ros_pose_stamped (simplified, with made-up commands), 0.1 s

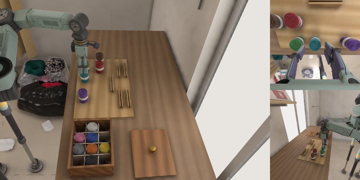R 522 238 110, 0 0 -100, 0 -100 0, 60. Base. Camera 627 -675 887, 13 68 -72, 99 -10 8
pose: {position: {x: 0.5222, y: 0.2377, z: 0.1099}, orientation: {x: -1.000, y: 0.000, z: 0.000, w: 0.000}}
gripper: {position: 0.0602}
base: {forward: 0.0000, left: 0.0000, turn_left: 0.000}

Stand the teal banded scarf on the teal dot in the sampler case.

pose: {position: {x: 0.5222, y: 0.2377, z: 0.0945}, orientation: {x: -1.000, y: -0.001, z: -0.001, w: 0.000}}
